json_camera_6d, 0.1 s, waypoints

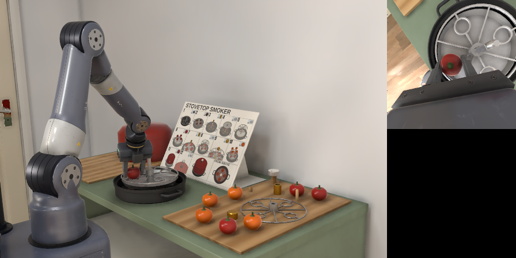R -208 150 1639, -13 81 57, 93 -10 35, 47. Base. Camera 562, -3 -98 -20
{"arm": {"position": [-0.208, 0.150, 1.639], "rotation": [-0.343, -0.580, 0.739, 0.931, -0.103, 0.351], "gripper": 0.047}, "base": [0.000, 0.000, 0.000]}

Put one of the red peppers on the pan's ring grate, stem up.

{"arm": {"position": [-0.208, 0.150, 1.639], "rotation": [-0.345, -0.577, 0.740, 0.930, -0.106, 0.351], "gripper": 0.062}, "base": [0.000, 0.000, 0.000]}
